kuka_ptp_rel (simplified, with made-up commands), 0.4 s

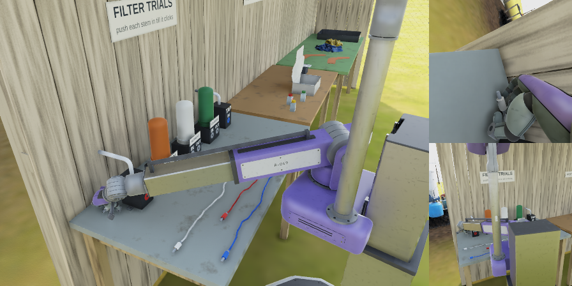R joints -43 80 266 -43 -55 25, 729 467 1, 21 -45 -87, 91 42 0, 16, tips 17 23 104, 17 72 105, 7 36 87, -9 32 78, -18 32 70. Torso joints 674. Base. Camera -211 983 837, 55 -68 -48, -78 -62 -1

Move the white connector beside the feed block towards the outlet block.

PTP_REL {A1 -0.04, A2 -0.17, A3 0.3, A4 -0.08, A5 0.10, A6 0.19}
GRIP(0.0)
SET_thumb({thumb_x 3.2, thumb_y 27.0, thumb_z -12.1})
SET_index({index_x 6.0, index_y -27.0, index_z -16.5})
SET_middle({middle_x 0.0, middle_y -2.0, middle_z -4.4})
SET_ring({ring_x 0.1, ring_y -1.0, ring_z -3.6})
SET_little({little_x 1.5, little_y -1.2, little_z -4.6})
